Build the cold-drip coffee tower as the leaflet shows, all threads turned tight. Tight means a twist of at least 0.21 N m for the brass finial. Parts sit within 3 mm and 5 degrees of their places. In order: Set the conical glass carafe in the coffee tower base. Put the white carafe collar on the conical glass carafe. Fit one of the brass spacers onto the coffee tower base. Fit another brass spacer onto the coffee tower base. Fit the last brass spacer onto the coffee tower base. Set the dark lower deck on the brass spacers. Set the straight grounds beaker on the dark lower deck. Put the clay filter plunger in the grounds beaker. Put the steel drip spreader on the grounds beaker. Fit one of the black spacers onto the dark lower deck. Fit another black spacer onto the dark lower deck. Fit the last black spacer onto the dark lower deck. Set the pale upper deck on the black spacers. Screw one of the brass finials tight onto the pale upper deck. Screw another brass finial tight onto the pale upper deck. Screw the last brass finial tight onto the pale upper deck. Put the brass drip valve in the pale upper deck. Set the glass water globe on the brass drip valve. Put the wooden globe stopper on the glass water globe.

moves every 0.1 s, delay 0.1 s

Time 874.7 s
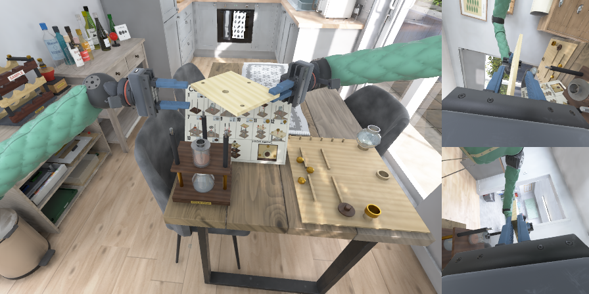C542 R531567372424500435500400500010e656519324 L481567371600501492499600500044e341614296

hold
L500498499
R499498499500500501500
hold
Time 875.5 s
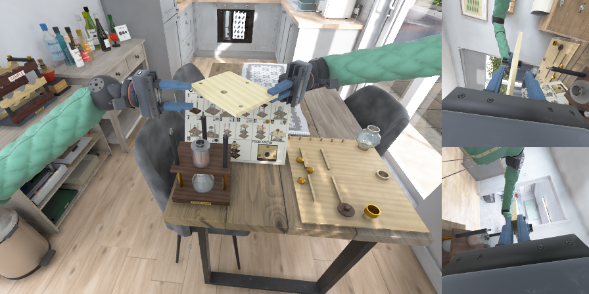C542 R530567372424500435500400500010e656519325 L482568371600500492500600500044e342616297

R499499499500500501500 L516500500
L522500500499501499500e516505516
L526500499
L523499498
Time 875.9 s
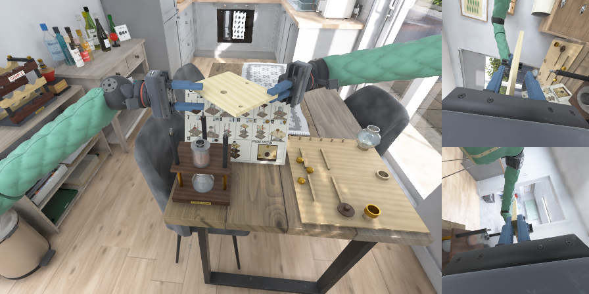C542 R530568372424500435500400500010e655519325 L490568372600500491500600499044e346617302

L519498496
L512498497
L507498498
hold
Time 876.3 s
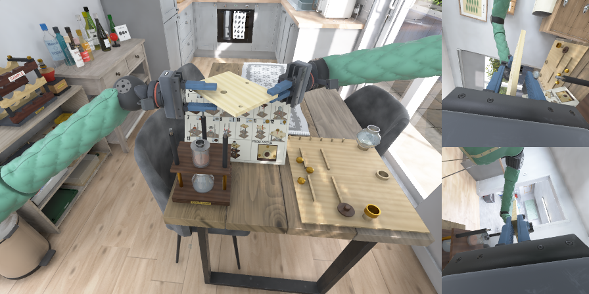C542 R530568372424500435500400500010e655519325 L498568371600500491500600499044e350618306

hold
L499499498500500500460
L499499498500500500460e501499502
L499499499500500500460
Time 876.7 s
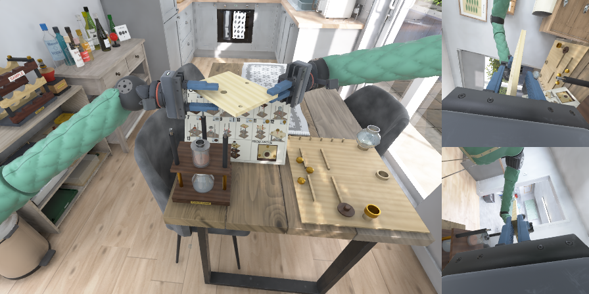C542 R530568372424500435500400500010e655519325 L498568371600500491500600499041e351617307

L499498499500500500460
hold
hold
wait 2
R499498498500500500526
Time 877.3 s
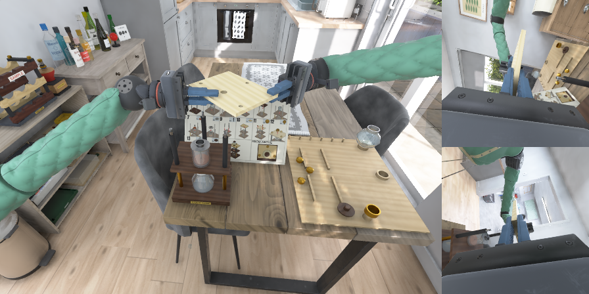C542 R530567372424499435500400500010e655519325 L498568371600500491500600499010e350616307

hold
hold
hold
R501499501
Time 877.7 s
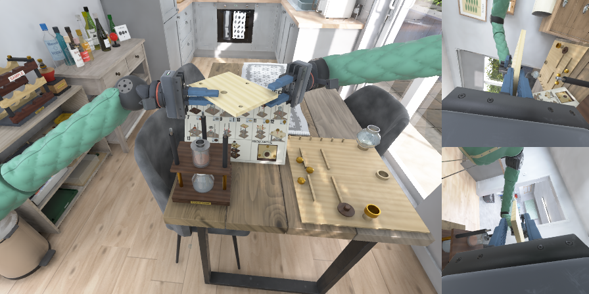C542 R530567372424499435501400500036e655519325 L498568371600500491500600499010e350616307

R505498504
R510498508
R516499513e494499506
R518499514e494499506
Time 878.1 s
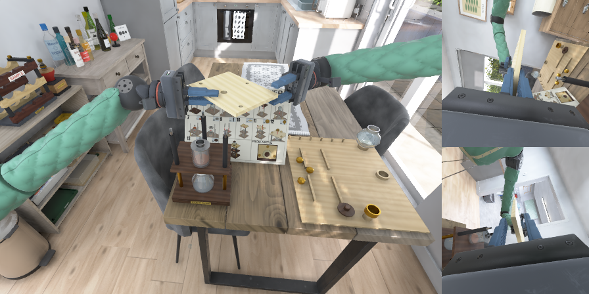C542 R533567375424499435501400500036e656519324 L498568371600500491500600499010e350616307

R513498510e494499506
R507498506e494501507
hold
hold
